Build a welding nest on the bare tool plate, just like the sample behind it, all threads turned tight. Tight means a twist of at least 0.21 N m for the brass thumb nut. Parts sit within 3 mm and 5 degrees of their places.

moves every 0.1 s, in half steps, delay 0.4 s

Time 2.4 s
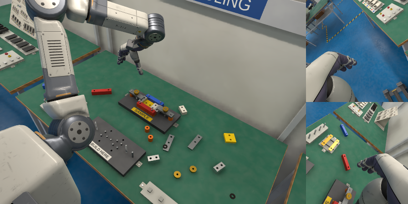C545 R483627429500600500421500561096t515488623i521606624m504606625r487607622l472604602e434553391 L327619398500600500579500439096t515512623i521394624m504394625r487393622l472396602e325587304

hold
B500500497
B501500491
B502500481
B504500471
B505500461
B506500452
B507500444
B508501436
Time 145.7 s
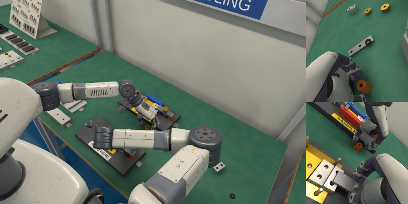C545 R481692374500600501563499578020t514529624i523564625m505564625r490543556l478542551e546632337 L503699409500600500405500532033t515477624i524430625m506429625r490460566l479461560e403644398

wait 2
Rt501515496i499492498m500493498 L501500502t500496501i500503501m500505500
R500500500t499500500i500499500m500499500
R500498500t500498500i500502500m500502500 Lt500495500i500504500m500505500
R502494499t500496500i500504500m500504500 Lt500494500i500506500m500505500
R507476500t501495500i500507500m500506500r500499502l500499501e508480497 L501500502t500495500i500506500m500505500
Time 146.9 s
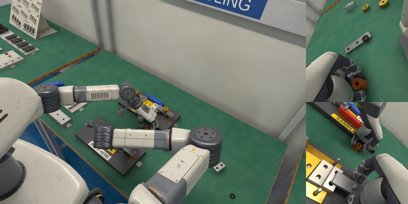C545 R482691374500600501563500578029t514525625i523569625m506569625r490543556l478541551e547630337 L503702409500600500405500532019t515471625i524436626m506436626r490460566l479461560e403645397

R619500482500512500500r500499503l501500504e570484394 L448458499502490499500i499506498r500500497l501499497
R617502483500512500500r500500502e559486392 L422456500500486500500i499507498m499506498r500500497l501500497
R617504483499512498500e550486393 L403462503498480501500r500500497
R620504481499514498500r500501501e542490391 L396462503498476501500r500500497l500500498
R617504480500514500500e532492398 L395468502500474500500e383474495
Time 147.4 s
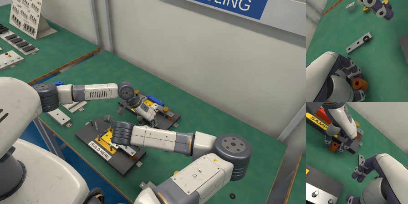C545 R502683371500600501567500574033t515523625i523571625m507571625r490540564l478539558e561623321 L501700409500600500405500530017t516469624i524437626m506437625r490460564l479461558e400644398

R620502481500514500500e524492401 L393466503500472500500r500499497l500500498e386466489
R619502482500514500500e516490409 L395468502498472501500
R619504482499514498500 L393470500498472501500r500499498l500499498
R621504483499514498500 L393468503498474501500
R620504484499512498500 L393470503500476500500t500489497r499499498
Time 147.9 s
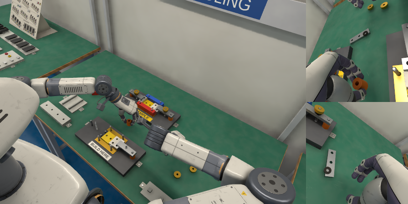C545 R531684367500600500575500566033t515523625i523571625m507571625r490540566l479539560e573620294 L479690410501600501401500514016t516469624i524437626m506438625r490460560l479460554e375638400

R617506483500510500500 L395478502500478500500
R612510484502508499500 L402488502500480500500r500499499l500499499
R595516486502506499500 L423510501498486501500
R573520489500506500500 L452528501498492501500
R540516495 L478528500
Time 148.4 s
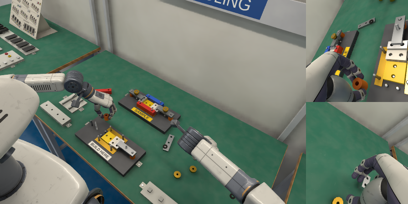C545 R563684362500600499582500557033t515523625i523571625m507571625r490540566l479539560e576619271 L450682410501600501401501489016t515469624i524438626m506438625r490459557l478459552e343630390

R516508499
R500502500501500497500
hold
R497500499
hold
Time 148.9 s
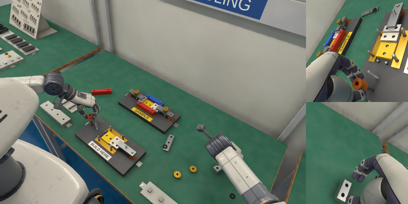C545 R581688359499600500585501553033t515523625i523571625m507571625r490540566l479539560e575620266 L436685410501600500402501480016t515469624i524438626m506438625r490458556l478459551e334630384

hold
hold
R499498503
hold
hold
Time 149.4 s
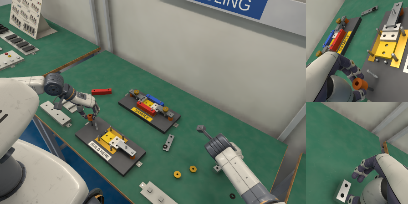C545 R581688359501600500585500553033t515523625i523571625m507571625r490540566l479539560e575620266 L436685410500600500402500480016t515469624i524438626m506438625r490458556l478459551e334630384

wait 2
Rt500496500i500505501m499496498
Rt500485501i498517502m499483486
Rt500474500i496527500m499474467
Rt500470498i493528497m500478458
Rt500478497i494518496m501490469
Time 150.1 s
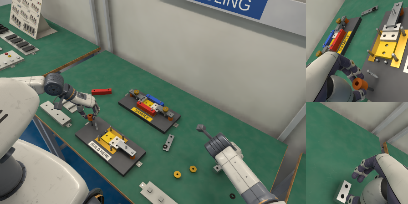C545 R581688359501600500585500553033t515523625i523571625m507571625r490540566l479539560e575620266 L436685410500600500402500480016t515469624i524438626m506438625r490458556l478459551e334630384

Rm501500483
Rm500501493
Rt500499500m500500496
hold
hold
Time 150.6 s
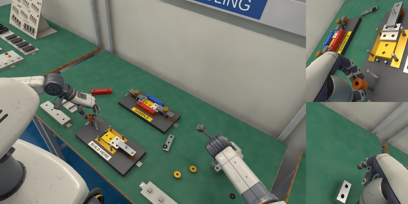C545 R581688359501600500585500553069t515490623i516604624m506543580r490540566l479539560e575620266 L436685410500600500402500480016t515469624i524438626m506438625r490458556l478459551e334630384

hold
hold
hold
hold
hold
hold
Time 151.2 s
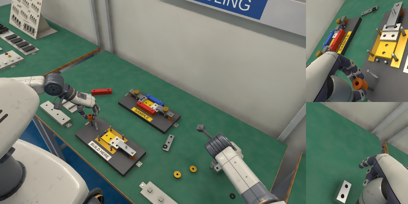C545 R581688359501600500585500553072t515488623i516606623m506543575r490540566l479539560e575620266 L436685410500600500402500480016t515469624i524438626m506438625r490458556l478459551e334630384

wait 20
R500508500t500505501i499492502e502494499 L498502501499500498500
R500514500t500513501i499481502 L497506502498500497500
R500518500500498500500t500513501 L497512502498500497500
R500520500t500511501i500488500 L498516501
R500520500 L500518500
R498520501501500502500t500504498i500497500 L502518499
R500520500t500498499 L500522500
R500520500t500503500i500493500m500500498r500500499l500500499 L500524500
R500518500500498500500t500505500i500499500m500501500r499500500l500499500 L500526500t499489497i499507498m501505498r499499499
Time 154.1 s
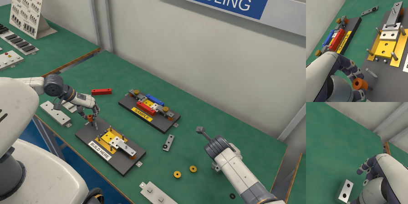C545 R581692359501600500584500554047t515503625i515586625m506543575r490540566l479539560e575620267 L436687411502600499402502480016t515469624i524438626m506438625r490458556l478459551e333631383

R500518500t500505500i500501500r500500501l500499500 L500526500
R500520500t500504500m500500501r500500501l500500501 L500528500
R500522500l500501500 L500526500
R498524501 L500518500
R500522500
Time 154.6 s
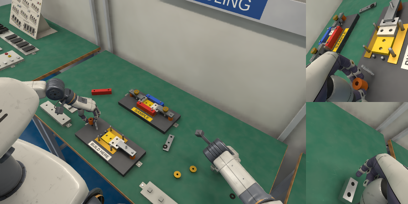C545 R581696359500600500584500555040t515507624i515581625m506544574r490540566l479539560e575621268 L436693411502600499402502480016t515469624i524438626m506438625r490458556l478458551e334633383

hold
Lt502489497
R500500500
hold
hold
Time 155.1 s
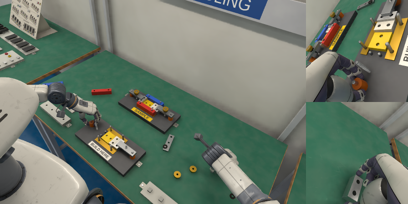C545 R581701359500600500584500555039t515510624i515583625m506543574r490540566l478539560e575622269 L436697411502600499402502480016t514469624i524438626m507438625r490457556l478458551e334634383

R500502500t500504500i500495500 Lt501494499i499503499m500503499
R501502502 L500500500t499500500i499500500m500501500
R499502503500502500500t500504500i500495500 L500498500t500502500i500498500m500498500
Rt500504500i500495500 L498494501t500504500i500496500m500496500
Ri500495500 L498474501500498500500t500507500i500492500m500492500r500501502l500501501
Rt500504500i500501500 L493452505500494500500t501505500r500502506l501503503e492476498
Ri501496499r500500499 L480434521500486500500i500497500m500497500r500501504l501502505
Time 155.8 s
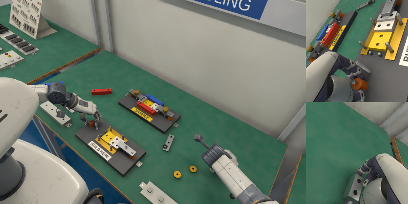C545 R581702359500600500584500555033t515513625i515579625m506543574r490540566l478539560e575623269 L436697411502600499402502480018t514470625i524437626m507437626r490457556l478458551e334634383

Rt501512498i501488498m500500497r500500497l501500498 L459432540500476500500r500501503
R502498499t501518497i502479496 L438450562500466500500r500501505l500500502
R500492500t501519496m500500497r500500497l501500497 L425474575500458500500l500500502
R497472499t502521496i503479496m500500497r500500497 L418496582500452500500m499500500r500500504
R491452504500498500500m500500497r500500497l501500498 L417508584501448502500l501500502
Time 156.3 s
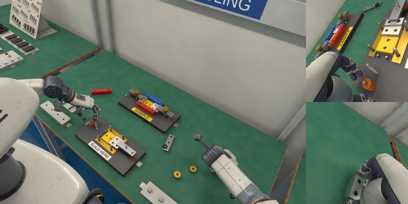C545 R581702360500600500584500554029t515516625i515577625m506543574r490540565l479539559e575623270 L432686415502600499404502471032t515477625i524430626m507430626r490459560l479461555e331629381

R462444512m500500497r500500497l500500498e502480506 L417512584501444502500
R430446521500496500500m500500497r500500497l500500498 L415512585501442502500r500500501l501500502
R404462529499494498500 L417512584501440502500
R390478534497494499500m500500497r500501497l500501498 L415514585499438503500
R386488535498492501500 L419512584501440502500l500500501
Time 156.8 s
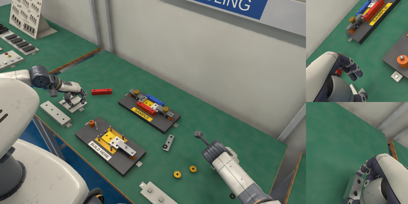C545 R580696360500600500584500554028t515516624i516576625m506543569r490540561l479540556e575622268 L415683432502600500420502440032t515477625i524430626m506430626r490460565l479461558e325626376

R386490535499492503500m500500497l500501498e493502582 L419510584500440500500e510500510
R387488533500492500500e488500588 L418512582501442502500e513498515
R386488535500492500500m500501498r499501499l500501498e481500596 L418510582499444503500e520504523
R383488534500490500500e474502600 L417512584499446503500
R386486535500490500500 L418512585500450500500
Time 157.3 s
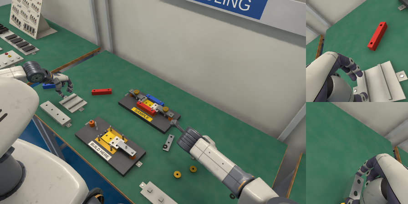C545 R555689367500600500581500559028t515516624i516576625m506544565r490541557l479541553e576620280 L394686453501600500460501408032t515477625i524430626m506430626r490460566l479461559e323626374

R386488535500490500500m500501500r500502499 L418514582501454502500
R384488533498490501500 L423516579501460502500
R386488535498490501500e445502600 L436522566501472502500
R386488535500490500500e437500599 L453526549501482502500
R386486535501490502500e432498592 L475520527501490502500
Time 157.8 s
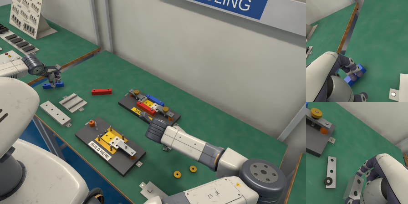C545 R527686376501600500576499565029t515516624i516576625m506545563r490542556l478542551e571621303 L374689474501600500505500400032t515477625i524430626m506430626r490460566l479461560e328627379

R384488533501490502500
R384486533500490500500
R386488532500492500500
R384486533500492500500e410500571
R386488535500492500500e406496564
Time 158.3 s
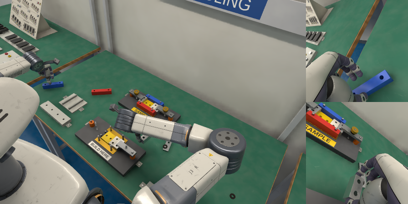C545 R499683384500600500571500571029t515516624i516576625m506545563r490543556l478542551e557622328 L362694486500600500525500403032t515477625i524430626m506430626r490460566l479461560e337631386

R386486535501492502500e401494558
R389492532501494502500e400502549
R401516529501494502500t503521496i501479495e411518537
R421546523500494500500e427554521
R456564513e456564506
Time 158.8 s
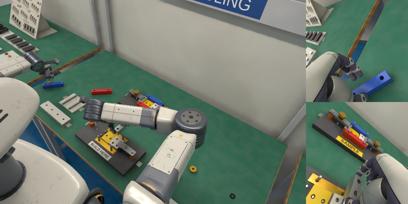C545 R470680393500600499565500576029t515516624i516576625m506545563r490543556l478542551e535623347 L362694486500600500525500403032t515477625i524430626m506430626r490460566l479461560e337631386

R483564504e479566495
R503540501e497542492
Re501522494
R503502501
R500500500
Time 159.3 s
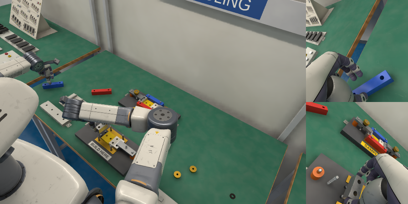C545 R451689398500600499562500578029t517516624i514575625m506545563r490543556l478542551e515633354 L362694486500600500525500403032t515477625i524430626m506430626r490460566l479461560e337631386

Rt500521496
R500500500 L500508500
R498504501499496498500 L501520497499500498500
R498510501498494497500e496514498 L501530497
R498514501e498526494 L500528500
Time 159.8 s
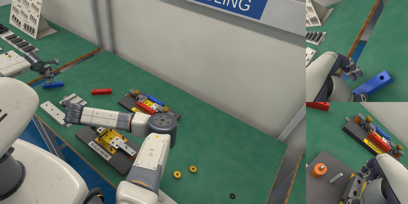C545 R451691398500600500562500578029t517516624i514575625m506545563r490543556l478542551e515636353 L362694486500600500525500403032t515477625i524430626m506430626r490460566l479461560e337631386

R498518501e495530493 L500524500
R500518500e497520495 L500520500
R500516500t499521496e498512497 L502516499
R499514498e499506498 L500510500
R500510500
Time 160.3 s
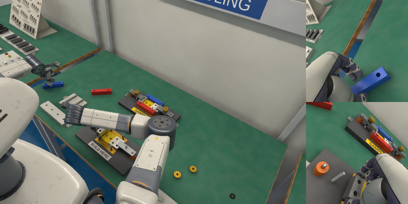C545 R451694399501600499560500580029t516516624i514575625m506545563r490543556l478542551e514640353 L362699486501600500525500403032t515477625i524430626m506430626r490460566l479461560e338633386

hold
hold
Rt501511499i502489499 Lt500494500i500506500m500506500
R500500500t501500500i500499500 L499502498499498503500
R500498500t500498500i500502500 Lt500494500i500506500m500506500
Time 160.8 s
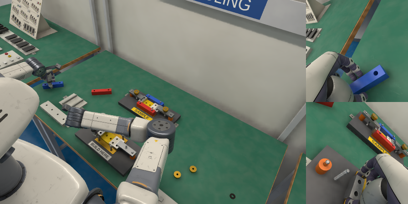C545 R451697398501600499560500580029t514516624i514575625m506545563r490543556l478542551e514642352 L362702486500600500525500403032t515477625i524430626m506430626r490460566l479461560e338634386

R500494500t500496500i500504500 Lt500495500i500507500m500506500
R500476500t500495500i500506500m500499503r500499502l500499501 Lt500495500i500502500m500501500
R503452501m500499506r500496504l501498505 Lt500497499i499503499m500502499
R513430498500498500500t501498500i501503500r500499505l500499504 Lt501489497i499505498m500504498r500500498l500500498
R528424495t501500500m500500506r500499503l501498504e536444502 L500498500t502484494i499509497m500508496r500500497l501500497
R563448489500494500500m500500505r500501504l501499504e570436489 L505480497500502500500t502482494i499509497m500509496
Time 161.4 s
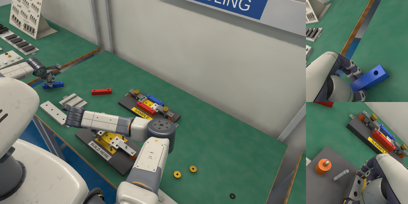C545 R451696398501600499560500580034t514513624i514579625m506545563r490543556l478542551e514641352 L362702486499600500526500403019t515471625i524437626m506437626r490460566l479461560e338634386

R592484483500492500500m500499505l501499504e593454470 L513460491500504500500t502482494i498510497m500510496r500500497l501499497
R612510479500490500500r500501503l500501503e609484450 L535446474500508500500r500500497
R613518478501488502500r500500502l500500502e610496437 L559446455500510500500m499509497l500500498
R613520478501488502500l500500501e604498429 L575458439500514500500r500500497l500500498
R612520479500488500500r500499501e598502421 L582474432499516498500
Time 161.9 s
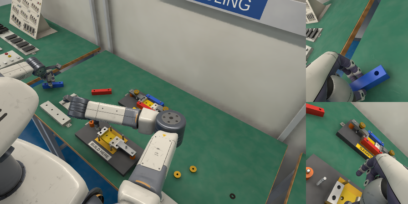C545 R459682397502600499558500582038t515510624i515583625m506544572r490541562l479539557e521632352 L362700485499600500525500403017t515469624i524438626m506437625r490460564l479461557e338633386

R610520480500486500500r500499501e593506412 L585486430499520498500i499510497r500499497l500499498
R610520480500486500500 L587490429499522498500
R612520479500488500500 L587492426500522500500
R612518479500488500500 L587490429500524500500r500499498l500499498e496492498
R609520479500490500500 L587492429499524498500
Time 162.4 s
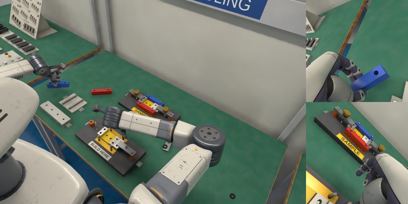C545 R489687392501600500548500588038t515510624i515583625m506543574r490541565l478539559e552630332 L380690471500600500512500401017t515469624i524438626m506437626r490460559l479460553e331629382

R606522481500490500500 L588492427497526499500
R586528485 L588492427497526499500r500499499
R563530489500496500500e521496449 L587490429500528500500
R530522494 L585490430500526500500
R512508499 L587492429499526498500
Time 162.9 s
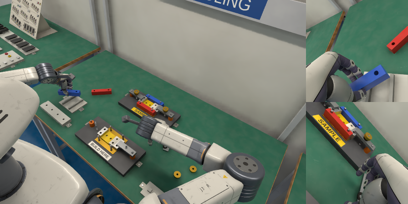C545 R514691387501600500540500592038t515510624i515583625m506543574r490540566l479539560e566629313 L399688455500600500495500400017t515469624i524438626m506437626r490458557l478459551e330628381

L587492429499526498500
L588490427499528498500e534506525
L587490429500526500500
L587490429500526500500
L588492427498524501500
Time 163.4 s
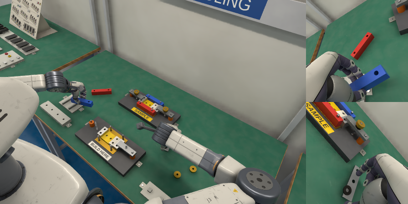C545 R525696385501600500538500593038t515510624i515583625m506543574r490540566l479539560e570629302 L420686437500600500472500404017t515469624i524438626m506437626r490458556l478459551e334630384

L588490427497522499500
L588490427499520498500e569510533
L587490429500520500500e573508532
L585494430500518500500e581510530
L580498433500516500500e580514525
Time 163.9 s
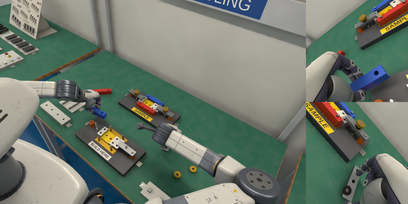C545 R525696385501600500538500593038t515510624i515583625m506543574r490540566l479539560e570629302 L444684417499600500451499413017t515469624i524438626m506437626r490458556l478459551e348634392

L565506446499512498500
L549512459
L524512479500502500500
L510506490500502500500
L500500500
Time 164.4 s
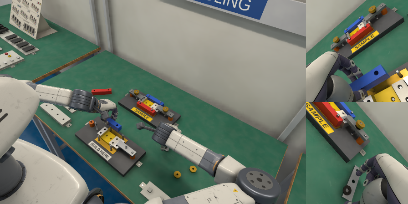C545 R525696385501600500538500593038t515510624i515583625m506543574r490540566l479539560e570629302 L464683400500600500438500421017t515469624i524438626m506437626r490458556l478459551e367637399

hold
hold
Ri500501500 L500498500
Rt500495501i500507501
Rt500487500i500515500
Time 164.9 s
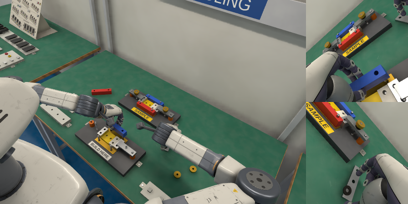C545 R525696385501600500538500593038t515510624i515583625m506543574r490540566l479539560e570629302 L467685398500600499437499422017t515469624i524438626m506437626r490458556l478459551e370638399

Rt500481499i500519499
Rt500483498i500515498
hold
hold
hold
hold
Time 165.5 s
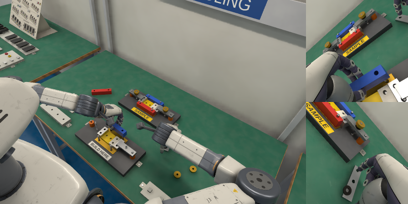C545 R525696385501600500538500593062t515495625i515601625m506543574r490540566l479539560e570629302 L467685398500600499437499422017t515469624i524438626m506437626r490458556l478459551e370638399

R500504500t500511501i500488501 L499502498502498499500
R500506500 L497506499505496497500
R497510499t500513500i500488499 L497512499
R497508499501500502500t500510496i500490489 L498514501
R500510500t500511489i501487482 L501514502
R503508501t500512484i501490485 L504514502499502498500
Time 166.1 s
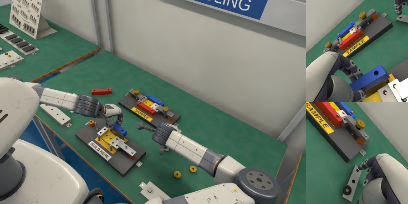C545 R525697385501600500538500593061t515494624i515597626m506543574r490540566l479539560e570629302 L467685398500600500438500422017t515469624i524438626m506437626r490458556l478459551e370639399

R500510500t500510486i501490492 L504516502
R499510498t501513492i501490498 L501518502500502500500
R500510500t501510497i501495500 L499522503
R500510500t501505499i501496500 L500526500
R500508500i500498500 L500526500
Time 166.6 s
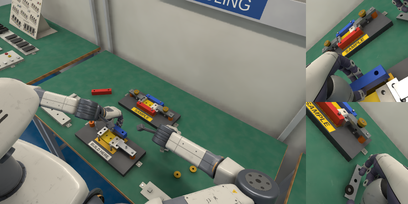C545 R525699385500600500538500593031t516514612i516577608m506543574r490540566l479539560e570630302 L467689398502600501438502421017t515470624i524438626m506438626r490458556l478459551e370641399

R500508500 L499522498
R500508500t500502500 L500514500
R500510500t500501499i500497499
R500510500t500502500i500500501 L500500500
R500510500i500501500
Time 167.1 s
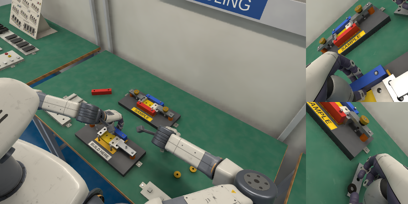C545 R524701385500600500538500593017t517524606i517568608m506543574r490540566l479539560e570632302 L467695398501600501438502422017t515470624i524438626m506438626r490458556l478459551e369644397

R500510500
R500508500500498500500
R500508500
R500508500
R500512500
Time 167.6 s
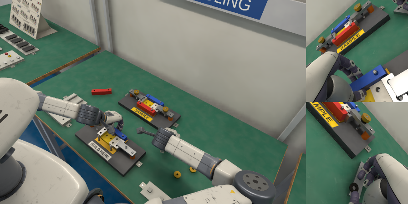C545 R524703385500600500538500593015t517526606i517568608m506543574r490540566l479539560e570633302 L467695398501600501438502422017t515470624i524438626m506438626r490458556l478459551e369645397

R500514500
R500512500
R500508500
hold
Ri500500501 Lt501482495m500508497r499499500
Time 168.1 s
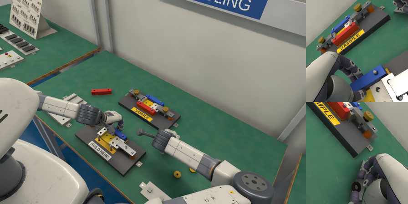C545 R524706385500600500537500593015t517526606i517569607m506543574r490540566l479539560e569634302 L467695398501600501438502422017t515470624i524438626m506438626r490458556l478459551e369645397

hold
hold
R500502500498500501500t501505501i500496501 Lt500491498i499505499m500504499
R499502498t501505500 Lt500500499i500501500m499500500r501500500
R501502497i501495500 L500498500t500502500i500498500m500498500
Ri501495500 L500494500t500504500i500496500m500496500
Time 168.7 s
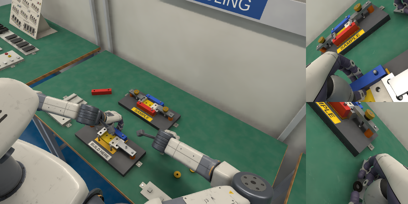C545 R524707385500600501537499593015t517526606i517568607m506543574r490540566l479539560e569635302 L467695398501600501438502422017t515470625i524438626m506438626r490457556l478459551e369645397

R501502497t500501500i501495500 L497478502500502500500t500505500i500493499m500494499r500501502l500501501e495478506
Rt500498500i499500500 L491460508500508500500l501502505e483466507
R499502498t500500499i500499499m500500499r500500499l500500499 L470448523500520500500t500501500i500497500r499502506l500501504
R497502499t500502498i500498498m500500497r500500497l501500497 L448448538498532501500r499501504l500501503
R492498498500498500500t500504499i501496499 L428456551498544501500l500501504
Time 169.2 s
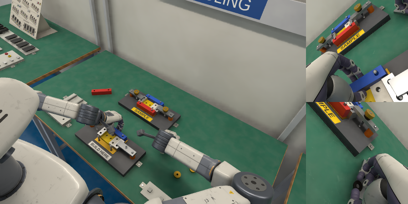C545 R524706385500600500537500593008t518531606i518563607m506543574r490540566l479539560e569634302 L467695398501600501438502422022t515472625i524436626m506435626r491457556l478459551e369644397

R485494496500494500500m500500497r500500497l501501497 L420466560498554501500m500501500r500500502l501501504
R482490495500492500500t500503499m500500497r500500497l501500497 L415476563498558501500
R481488496500488500500m500500497l500500498 L416482562500560500500i500501500r500500502
R469484494500482500500m500500497r500500497l500500498 L418484561500562500500r500500502l500500501
R460478491500472500500e500480507 L421484559500562500500r500500502
